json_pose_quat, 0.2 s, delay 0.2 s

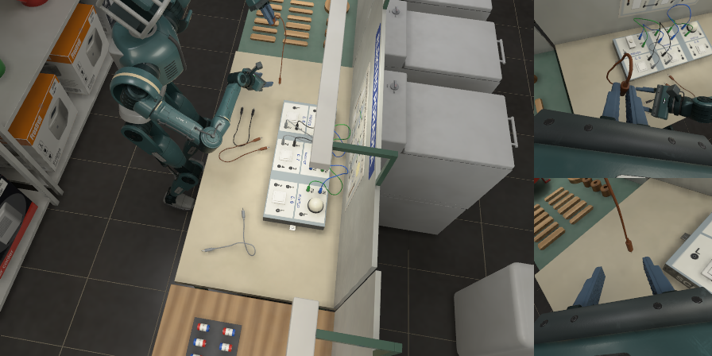R 469 145 136, 48 64 -60, 80 -59 0, 60. L 475 242 386, 58 -33 -75, -50 -87 -1, 11. Base. Camera 642 -1106 1572, -5 47 -88, 99 16 3
{"right": {"position": [0.469, 0.145, 0.136], "rotation": [0.201, -0.798, -0.403, -0.400], "gripper": 0.060}, "left": {"position": [0.475, 0.242, 0.386], "rotation": [0.089, 0.903, -0.242, 0.343], "gripper": 0.011}, "base": [0.000, 0.000, 0.000]}

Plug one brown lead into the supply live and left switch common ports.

{"right": {"position": [0.469, 0.167, 0.133], "rotation": [0.205, -0.794, -0.413, -0.397]}, "left": {"position": [0.470, 0.238, 0.416], "rotation": [0.069, 0.907, -0.156, 0.386], "gripper": 0.000}}
